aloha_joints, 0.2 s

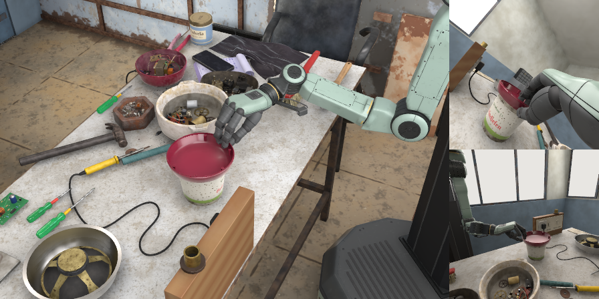R joints 37 1 106 69 -63 -66, 606 -127 137, 64 24 -73, 69 26 68, 8, tips 19 43 148, 31 69 150, 9 70 150, -13 51 67. Torso joints 635. Camera 922 969 1104, -20 -73 -66, -96 29 -2
[0.652, 0.012, 1.843, 1.206, -1.100, -1.147, 0.07, 0.019, 0.043, 0.148, 0.031, 0.069, 0.150, 0.009, 0.070, 0.150, -0.013, 0.051, 0.067, 0.635]

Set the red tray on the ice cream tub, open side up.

[0.652, 0.011, 1.843, 1.206, -1.100, -1.147, 0.20, 0.019, 0.035, 0.148, 0.031, 0.078, 0.150, 0.009, 0.077, 0.150, -0.013, 0.049, 0.073, 0.635]
